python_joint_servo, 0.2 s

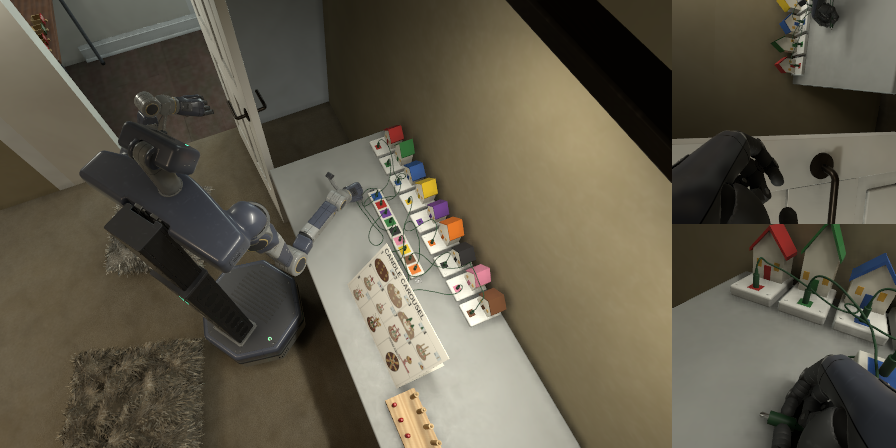R joints 35 19 -37 67 13 -37 38, 594 -225 -4, 23 40 -89, 87 -50 0, 0, tips 18 34 106, 19 56 107, 7 44 69, -10 40 61, -21 40 55. L joints 72 44 -35 125 66 -100 -60, 421 330 353, 55 32 -77, -50 87 0, 12, tips 17 -28 107, 17 -66 108, 6 -43 75, -10 -40 66, -21 -39 59. Torso joints 616. Base. Camera -221 -742 1607, 36 26 -89, 54 -84 -3
right.servo_j([0.605, 0.324, -0.652, 1.178, 0.230, -0.654, 0.665])
right.gripper.move(0.000)
right.move_thumb(0.018, 0.034, 0.106)
right.move_index(0.019, 0.056, 0.107)
right.move_middle(0.007, 0.044, 0.069)
right.move_ring(-0.010, 0.040, 0.061)
right.move_little(-0.021, 0.040, 0.055)
left.servo_j([1.263, 0.759, -0.607, 2.187, 1.152, -1.747, -1.055])
left.gripper.move(0.012)
left.move_thumb(0.017, -0.028, 0.107)
left.move_index(0.017, -0.066, 0.108)
left.move_middle(0.006, -0.043, 0.075)
left.move_ring(-0.010, -0.040, 0.066)
left.move_little(-0.021, -0.039, 0.059)
torso.move(0.616)
base.move(0.000, 0.000, 0.000)

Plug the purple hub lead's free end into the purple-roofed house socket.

right.servo_j([0.608, 0.323, -0.651, 1.188, 0.231, -0.665, 0.661])
right.move_thumb(0.018, 0.040, 0.103)
right.move_index(0.020, 0.050, 0.104)
right.move_middle(0.007, 0.044, 0.067)
right.move_ring(-0.010, 0.040, 0.059)
right.move_little(-0.021, 0.040, 0.053)
left.gripper.move(0.011)
left.move_middle(0.006, -0.044, 0.075)
